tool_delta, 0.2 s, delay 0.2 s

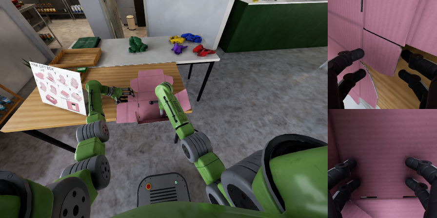R -5 645 480, -3 97 25, -14 -25 96, 73, tips 18 -47 147, 18 43 146, -18 46 147, -18 -45 147. L -262 620 581, 56 72 41, -75 65 -10, 55, tips 18 36 146, 18 -35 146, -18 -35 146, -18 35 147. Base. Camera 1470, 0 80 60, 100 0 0

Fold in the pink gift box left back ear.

R500499511501501500502t500501500i500503500m500500499r500506502 L503484515500501499501t500500500i500500500m500500500r500500500 B500500500
